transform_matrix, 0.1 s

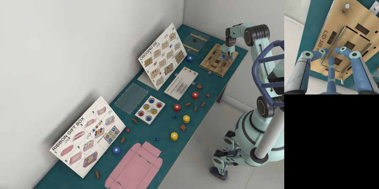R 382 -426 51, -3 0 -100, 100 -3 -3, 21, tips 0 -17 146, 17 9 147, -17 9 147. Base. Camera 91 842 1443, 38 -39 -84, -80 -59 -8
matrix: 0.031 0.999 -0.031 0.382 1.000 -0.031 -0.002 -0.426 -0.003 -0.031 -1.000 0.051; gripper: 0.021; thumb: 0.000 -0.017 0.146; index: 0.017 0.009 0.147; middle: -0.017 0.009 0.147
base: 0.000 0.000 0.000

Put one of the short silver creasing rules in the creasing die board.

matrix: 0.030 0.999 -0.033 0.391 1.000 -0.030 -0.001 -0.399 -0.002 -0.033 -0.999 0.067; gripper: 0.020; thumb: 0.000 -0.018 0.146; index: 0.016 0.009 0.147; middle: -0.016 0.009 0.147
